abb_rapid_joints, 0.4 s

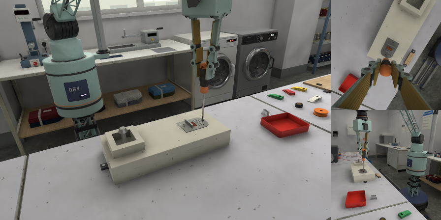R joints -23 45 74 0 61 94, 881 368 251, 0 0 -100, -94 -34 0, 31. Torso joints 146. Camera 1455 -29 461, -82 36 -45, 43 90 -5
MoveAbsJ [-23.3,45.4,73.7,0.1,60.8,93.6], vmax, fine, tool0;
g_MoveTo 30.9;
Set_torso [146.4];

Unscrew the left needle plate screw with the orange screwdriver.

MoveAbsJ [-23.3,45.7,73.5,0.1,60.9,114.4], vmax, fine, tool0;
g_MoveTo 1.3;
